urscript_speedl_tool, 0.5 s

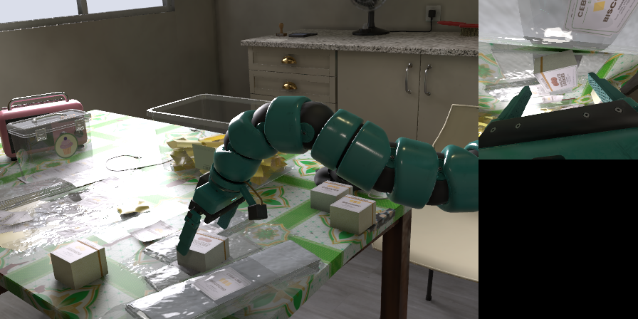R -90 448 914, -39 88 27, -57 0 -82, 110. Camera 1266, -2 32 95, 100 6 0

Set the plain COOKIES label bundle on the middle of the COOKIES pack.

speedl(in_tool([0.016, -0.152, -0.117, 0.03, 0.01, 0.04]), a=5)
rq_move(0)
